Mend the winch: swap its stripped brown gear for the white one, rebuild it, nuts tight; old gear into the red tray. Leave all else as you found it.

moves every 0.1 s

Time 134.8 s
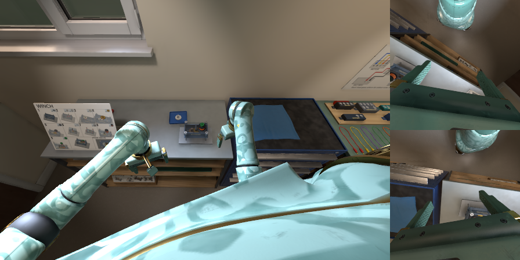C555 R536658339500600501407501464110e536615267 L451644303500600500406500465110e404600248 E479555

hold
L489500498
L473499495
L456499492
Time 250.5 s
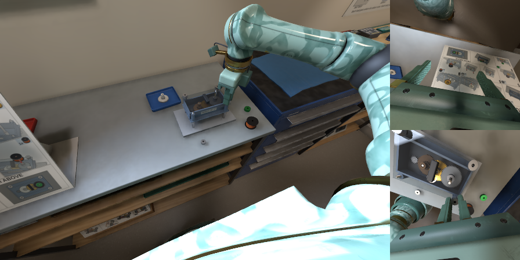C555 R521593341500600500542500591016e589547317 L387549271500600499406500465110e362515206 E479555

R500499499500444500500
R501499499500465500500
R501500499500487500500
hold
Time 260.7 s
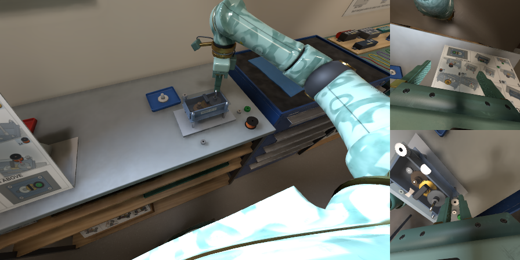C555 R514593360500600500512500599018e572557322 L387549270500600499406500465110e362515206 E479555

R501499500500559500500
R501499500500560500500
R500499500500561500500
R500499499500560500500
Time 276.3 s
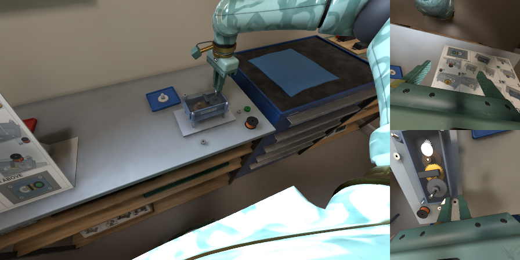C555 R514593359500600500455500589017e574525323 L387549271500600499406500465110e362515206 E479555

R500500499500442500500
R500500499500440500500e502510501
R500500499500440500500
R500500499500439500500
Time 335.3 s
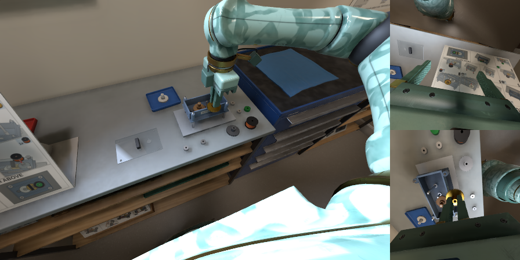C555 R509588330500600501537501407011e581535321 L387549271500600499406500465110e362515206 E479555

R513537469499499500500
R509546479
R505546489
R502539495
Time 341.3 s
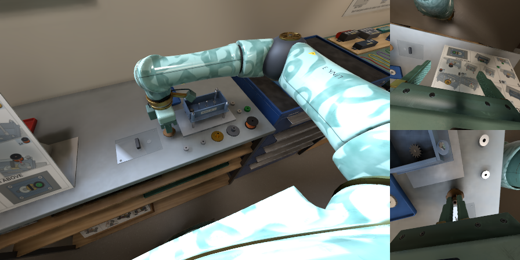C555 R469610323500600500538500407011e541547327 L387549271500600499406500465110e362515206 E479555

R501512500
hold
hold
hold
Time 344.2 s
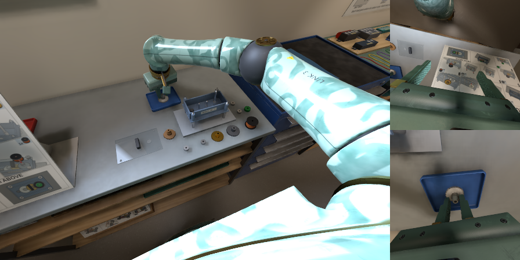C555 R458611369486597521417500445022e529547325 L387549271500600499406500465110e362515206 E479555

hold
R501499500
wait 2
R500499500500500500486
hold
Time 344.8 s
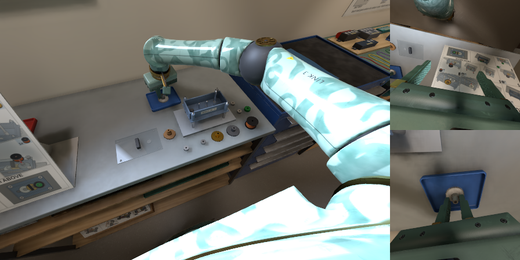C555 R458611369486597521417500445022e529548325 L387549271500600499406500465110e362515206 E479555

hold
hold
R500495499
R500485499500500500496
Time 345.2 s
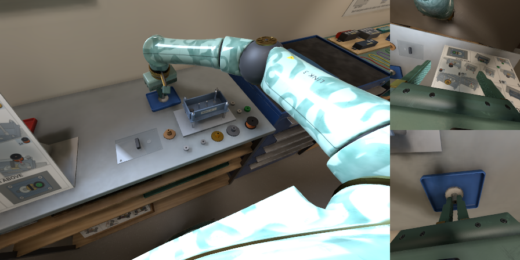C555 R458610369486597521417500445011e529547325 L387549271500600499406500465110e362515206 E479555

R504470497500501500500
R510453493500502500500
R521447486500504500500
R534453476499505499500
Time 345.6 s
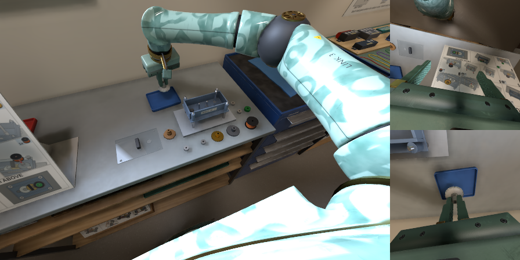C555 R464591365486596522414500448011e537538327 L387549271500600499406500465110e362515206 E479555

R545466469499507499500e550471503
R552480465499508499500e554476499
R554493463498508499500e554484495
R554503463498507499500e552493492
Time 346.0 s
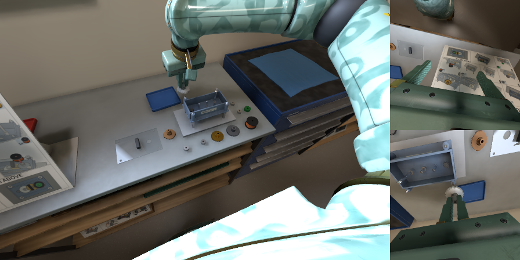C555 R485584350489596524409500458011e559528327 L387549271500600499406500465110e362516206 E479555

R545511469498506499500e544498491
R531517478499505499500e527504494
R517515488
R506508495499501500500
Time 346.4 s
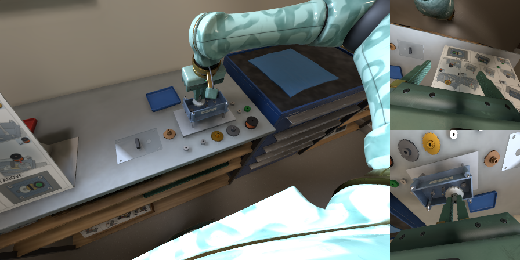C555 R496590342491597524407500463011e573529324 L387549270500600499406500465110e362515206 E479555

hold
hold
R501501500
R500503501
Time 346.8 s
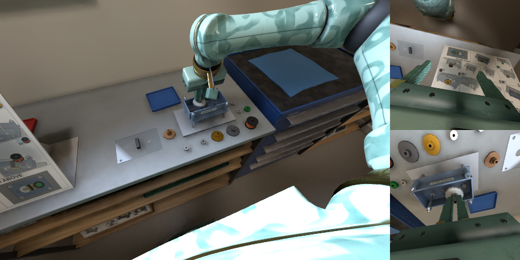C555 R496590343491597523407500463011e573529324 L387549271500600499406500465110e362515206 E479555

R500505501500501500500
R500506500
hold
hold
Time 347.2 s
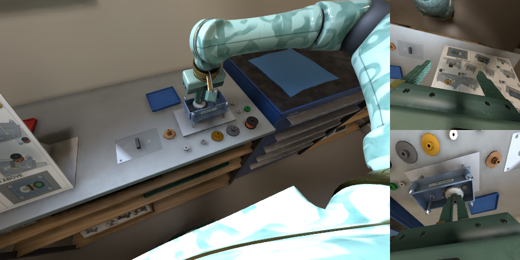C555 R496592343491597523407500464011e573530324 L387549271500600499406500465110e362515206 E479555

hold
hold
R500507500
R500514500
R500515500
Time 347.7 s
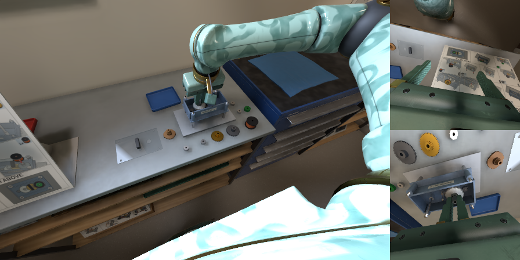C555 R496595343491597523407500464011e572532324 L387549271500600499406500465110e362515206 E479555

R500511500
R500507500
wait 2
R500500500
hold
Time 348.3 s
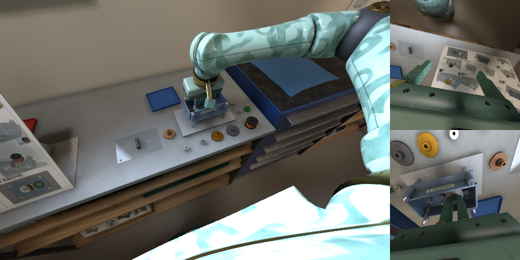C555 R496598343491597523407500464011e572534324 L387549271500600499406500465110e362515206 E479555

hold
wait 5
R500500500500500500511
hold
hold
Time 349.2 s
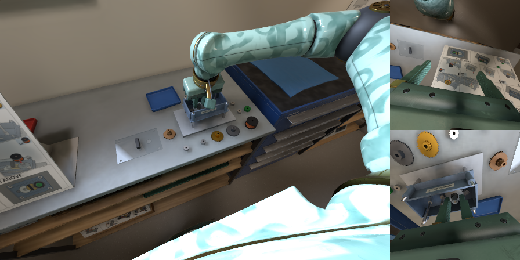C555 R496598343491597523407500464022e572534324 L387549271500600499406500465110e362515206 E479555

hold
R500497499
R500490499
R503483496500495499500
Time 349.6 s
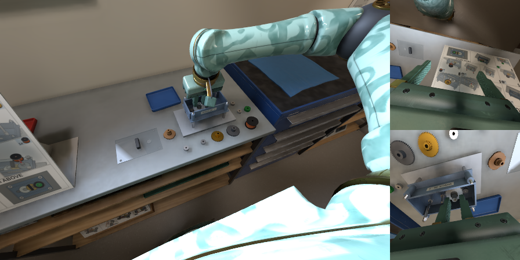C555 R496596342491597523407500463022e572533324 L387549271500600499406500465110e362515206 E479555

R512479484497477498500
R521481470494459496500
R529492461494448494500
R531506460495444492500
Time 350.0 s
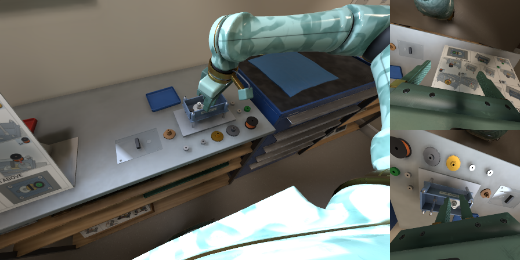C555 R506590330487599510445501416022e583532320 L387549271500600499406500465110e362515206 E479555

R527524466496443491500
R521536474497444491500
R513539485499446490500
R507532493500453492500
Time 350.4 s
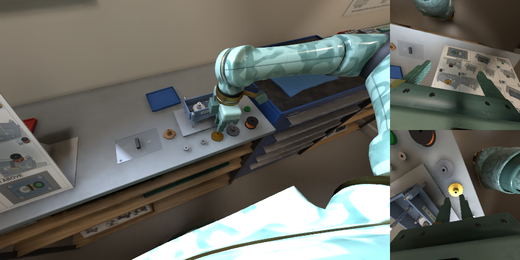C555 R513604321497600500523501403022e587541318 L387549271500600499406500465110e362515206 E479555

R503520497500472495500
R501510499
hold
R500501500
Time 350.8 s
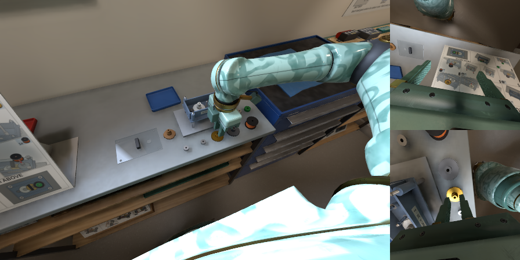C555 R513609321500600500538500408022e585544319 L387549271500600499406500465110e362515206 E479555

hold
hold
R500508500
R500516500
R500513499
